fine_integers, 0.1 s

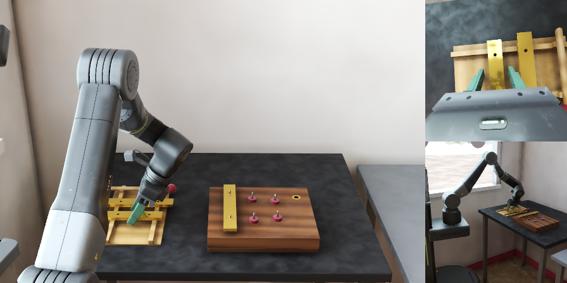R 602 76 827, -11 49 -86, 98 22 0, 54. Camera -633 -439 1644, 88 21 -42, 23 -97 -1
60229,7573,82674,-16859,-20973,-4539,5438

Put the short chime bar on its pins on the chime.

60248,7508,82600,-16858,-20982,-4544,1438
